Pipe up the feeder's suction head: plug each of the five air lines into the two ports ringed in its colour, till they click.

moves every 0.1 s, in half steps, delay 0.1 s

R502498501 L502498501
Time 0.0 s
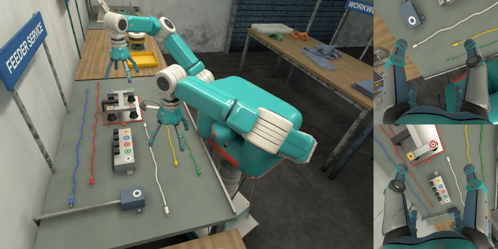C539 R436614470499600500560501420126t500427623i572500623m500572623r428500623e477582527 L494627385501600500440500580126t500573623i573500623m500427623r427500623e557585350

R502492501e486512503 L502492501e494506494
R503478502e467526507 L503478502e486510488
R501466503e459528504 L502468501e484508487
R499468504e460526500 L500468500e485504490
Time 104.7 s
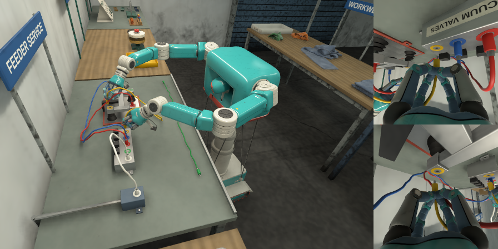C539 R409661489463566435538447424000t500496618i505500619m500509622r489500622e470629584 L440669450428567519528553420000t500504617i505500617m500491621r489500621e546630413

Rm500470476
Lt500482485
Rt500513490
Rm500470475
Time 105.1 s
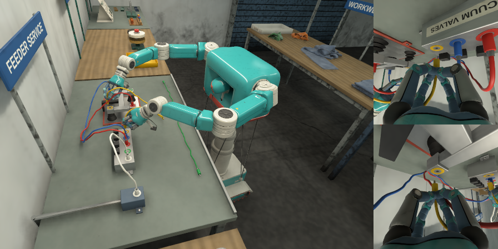C539 R409661489463566435538447424000t500496618i505500619m500509622r489500622e470629584 L440669450428567519528553420000t500504617i505500617m500491621r489500621e546630413

hold
hold
hold
hold
hold
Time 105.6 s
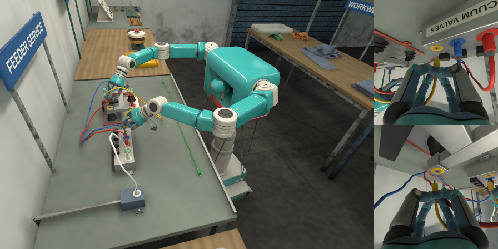C539 R409661489463566435538447424000t500496618i505500619m500509622r489500622e470629584 L440669450428567519528553419000t500504617i505500617m500491621r489500621e546630413

hold
hold
hold
hold
hold
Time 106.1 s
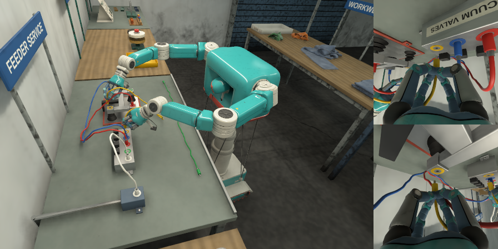C539 R409661489463566435538447424000t500496618i505500619m500509622r489500622e470629584 L440669450428567519528553419000t500504617i505500617m500491621r489500621e546630413

hold
hold
R503500502501500496500 L502500501501500498500
R506502502502500494500 L501502498504500498500
R506506502503500492500 L501508498505500496500
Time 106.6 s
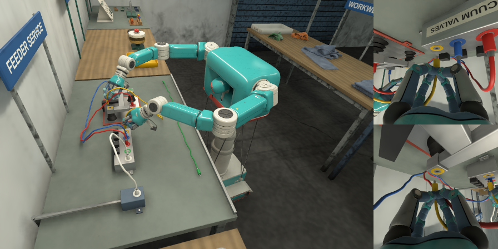C539 R409661489463566435538447424000t500496618i505500619m500509622r489500622e470629584 L440669450428567519528553420000t500504617i505500617m500491621r489500621e546630413

R509510501504500491500 L501510498505500496500
R506508502503500492500 L502508501505500496500
R503504502502500494500 L502504501504500498500
R503502502501500496500
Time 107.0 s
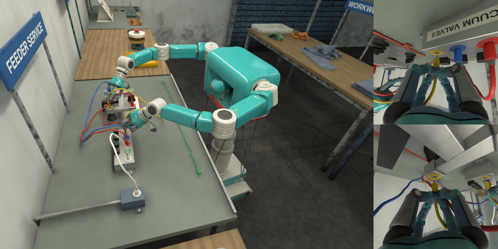C539 R411664489468570437534446423000t500496618i505500619m500509622r489500622e470630583 L440672450430568522529555422000t500504617i505500617m500491621r489500621e546632413

hold
hold
hold
hold
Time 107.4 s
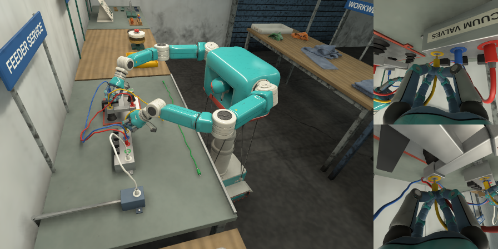C539 R411665489469571437533446423000t500496618i505500619m500509622r489500622e470630582 L440673449431568522530555422000t500504617i505500617m500491621r489500621e546633413

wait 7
L500498500m500535464
R500502500 L500504500
R500508500 L502508501
R503512499 L503512499
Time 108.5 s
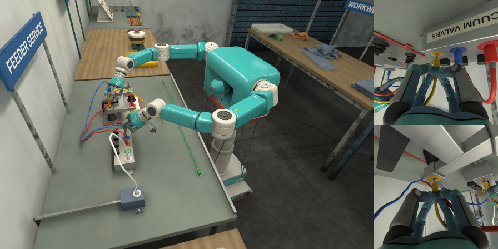C539 R411665489469571437533446423000t500496618i505500619m500509622r489500622e470630582 L440673449431568522530555422000t500504617i505500617m500491621r489500621e546633414

R502512501t500514489i474500478m500468473r533500473 L503514499
R502520501t500517486i471500474m500465468r536500468 L502520501
R502526501t500519484i468500469m500463463r538500463 L502526501
R502530501t500520482i467500466m500462460r539500460 L502530501
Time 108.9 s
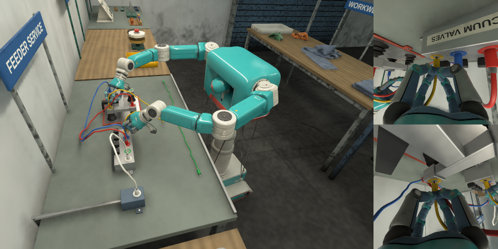C539 R411666489468570436534445423000t500496618i505500619m500509622r489500622e470632582 L440675449430568522529556422000t500504617i505500617m500490621r489500621e546634414

R500532500 L500532500
R500534500t500520483i467500467 L500532500
L500526500
hold
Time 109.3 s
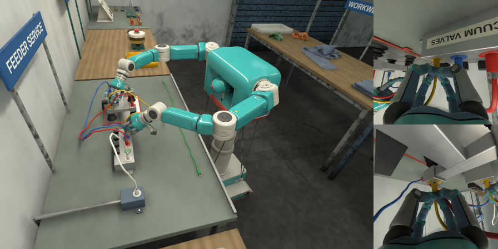C539 R411667489467569435534445424000t500497617i505500619m500509622r489500622e470633583 L440676450429567522528556422000t500504617i505500617m500490621r489500621e546635414

R500530500 L500522500
R500522500 L500514500
R500514500 L500508500
R502512501 L500506500
R502512501
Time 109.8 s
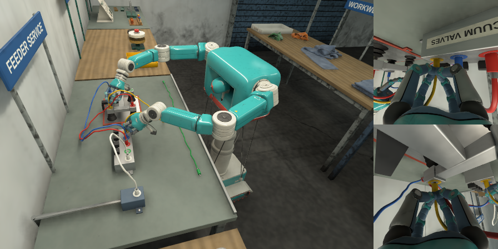C539 R411667489468570436534445423000t500497617i505500619m500509622r489500622e470632583 L440676450430567522529556422000t500504617i505500617m500490621r489500621e546635414

hold
hold
R502522501
R502530501
